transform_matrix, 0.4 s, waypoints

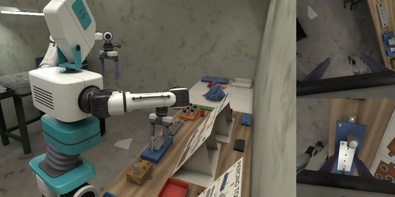R 434 -233 44, -20 -5 -98, 25 -97 0, 68. L 484 233 357, 0 0 -100, 0 -100 0, 128. Base. Camera -426 -862 687, 73 60 -33, 64 -77 2
right matrix: 0.949 0.249 -0.195 0.434 0.243 -0.969 -0.052 -0.233 -0.202 0.001 -0.979 0.044; gripper: 0.068
left matrix: 1.000 0.000 0.000 0.484 0.000 -1.000 -0.002 0.233 0.000 0.002 -1.000 0.357; gripper: 0.128
base: 0.000 0.000 0.000

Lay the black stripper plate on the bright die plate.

right matrix: 0.965 0.200 -0.168 0.421 0.197 -0.980 -0.032 -0.252 -0.171 -0.002 -0.985 0.124
